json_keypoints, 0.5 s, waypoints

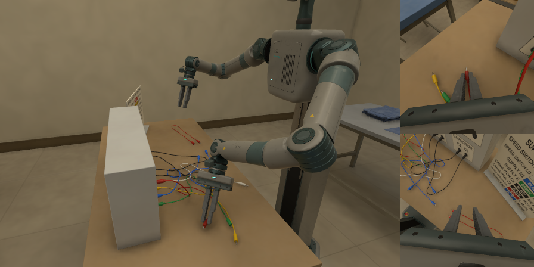R 493 -419 245, 30 17 -94, 49 -87 0, 34. L 593 301 33, 37 43 -82, 76 -65 0, 12. Base. Camera 825 902 646, -30 -87 -40, -95 32 1
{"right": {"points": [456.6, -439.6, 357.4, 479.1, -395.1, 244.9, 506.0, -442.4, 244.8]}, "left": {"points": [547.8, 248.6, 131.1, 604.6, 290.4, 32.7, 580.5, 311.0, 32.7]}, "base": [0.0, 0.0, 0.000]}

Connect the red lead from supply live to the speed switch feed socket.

{"right": {"points": [455.7, -439.4, 357.8, 478.3, -394.9, 245.4, 505.2, -442.2, 245.2]}, "left": {"points": [543.7, 223.9, 248.9, 600.4, 264.1, 150.5, 586.2, 278.7, 150.5]}, "base": [0.0, 0.2, 0.000]}
